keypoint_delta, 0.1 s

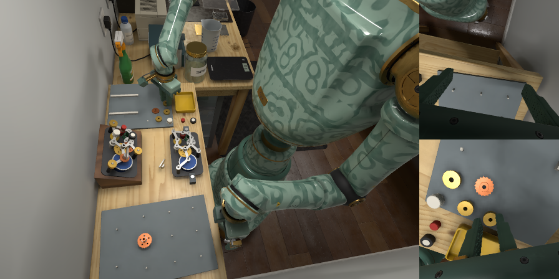R -89 694 618, -1 100 -1, -74 0 67, 22. L 120 639 149, 0 100 -1, 14 -1 -99, 110. Base. Camera 731, 10 84 54, 99 -12 0

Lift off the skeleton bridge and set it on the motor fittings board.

R504469488480500492520501508 L500500500 B500500500
